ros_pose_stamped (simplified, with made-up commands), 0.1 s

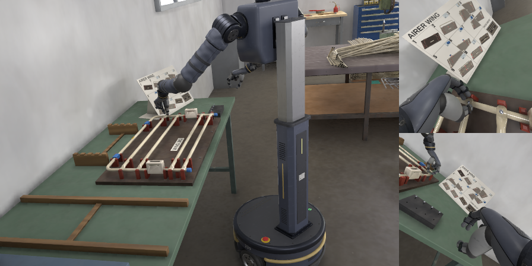R 542 -216 939, 26 22 -94, 72 60 34, 31, tips 15 24 124, 23 70 125, 6 70 125, -10 40 66, -21 39 60. L 628 276 881, -1 -9 -100, -98 17 0, 16, tips 15 -31 124, 24 -63 125, 6 -62 125, -10 -40 66, -22 -39 60. Base. Camera -1194 1333 1562, 76 -54 -37, -61 -79 -11
right_pose: {position: {x: 0.5419, y: -0.2161, z: 0.9389}, orientation: {x: 0.416, y: 0.892, z: 0.158, w: 0.074}}
right_gripper: {position: 0.0314}
right_thumb: {thumb_x: 0.0147, thumb_y: 0.0236, thumb_z: 0.1242}
right_index: {index_x: 0.0234, index_y: 0.0700, index_z: 0.1252}
right_middle: {middle_x: 0.0065, middle_y: 0.0700, middle_z: 0.1250}
right_ring: {ring_x: -0.0096, ring_y: 0.0402, ring_z: 0.0657}
right_little: {little_x: -0.0215, little_y: 0.0394, little_z: 0.0595}
left_pose: {position: {x: 0.6279, y: 0.2762, z: 0.8814}, orientation: {x: 0.642, y: -0.765, z: 0.030, w: 0.034}}
left_gripper: {position: 0.0164}
left_thumb: {thumb_x: 0.0149, thumb_y: -0.0311, thumb_z: 0.1240}
left_index: {index_x: 0.0236, index_y: -0.0627, index_z: 0.1251}
left_middle: {middle_x: 0.0064, middle_y: -0.0623, middle_z: 0.1248}
left_ring: {ring_x: -0.0097, ring_y: -0.0402, ring_z: 0.0661}
left_little: {little_x: -0.0215, little_y: -0.0390, little_z: 0.0599}
base: {forward: 0.0000, left: 0.0000, turn_left: 0.000}

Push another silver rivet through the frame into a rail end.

right_pose: {position: {x: 0.5418, y: -0.2162, z: 0.9389}, orientation: {x: 0.416, y: 0.892, z: 0.158, w: 0.074}}
right_gripper: {position: 0.0318}
right_thumb: {thumb_x: 0.0148, thumb_y: 0.0228, thumb_z: 0.1242}
right_index: {index_x: 0.0234, index_y: 0.0704, index_z: 0.1252}
right_middle: {middle_x: 0.0065, middle_y: 0.0701, middle_z: 0.1249}
right_ring: {ring_x: -0.0096, ring_y: 0.0402, ring_z: 0.0658}
right_little: {little_x: -0.0209, little_y: 0.0393, little_z: 0.0588}
left_pose: {position: {x: 0.6271, y: 0.2772, z: 0.8842}, orientation: {x: 0.642, y: -0.765, z: 0.030, w: 0.034}}
left_gripper: {position: 0.0140}
left_thumb: {thumb_x: 0.0148, thumb_y: -0.0331, thumb_z: 0.1240}
left_index: {index_x: 0.0236, index_y: -0.0607, index_z: 0.1251}
left_middle: {middle_x: 0.0064, middle_y: -0.0603, middle_z: 0.1248}
left_ring: {ring_x: -0.0097, ring_y: -0.0402, ring_z: 0.0662}
left_little: {little_x: -0.0214, little_y: -0.0390, little_z: 0.0600}
